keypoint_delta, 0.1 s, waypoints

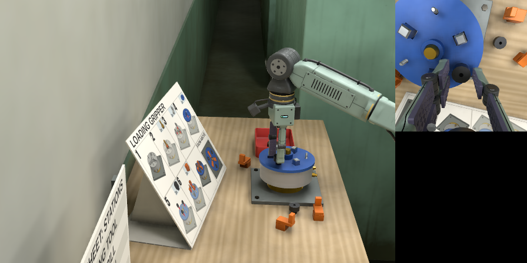R 216 664 1367, 1 100 -1, 6 -1 -100, 34. Base. Camera 1656, 0 40 92, 100 0 0

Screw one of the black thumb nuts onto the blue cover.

R499500499464500490539500514 B500500500
